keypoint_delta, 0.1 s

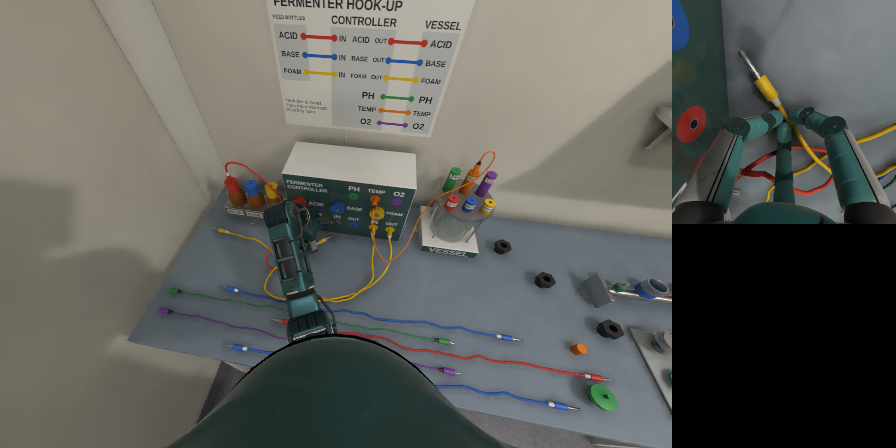R -87 679 447, 1 100 5, -49 5 -87, 7, tips 0 -11 154, 12 7 153, -9 5 153. Base. Camera 695, 0 79 62, 100 0 0

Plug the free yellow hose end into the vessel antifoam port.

R501505500497501493504500505t500502499i499499499m506497499 B500500500
